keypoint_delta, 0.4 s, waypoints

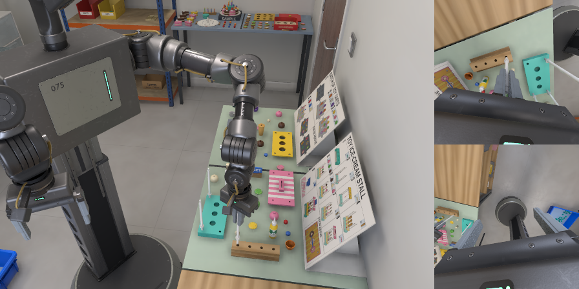R -351 583 468, 0 100 0, -94 0 -33, 110. L 51 864 705, 0 100 0, -77 0 63, 7. Base. Camera 1019, -1 62 78, 100 2 0

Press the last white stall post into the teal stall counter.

R500500500 L463482535505501497494501505 B500500500
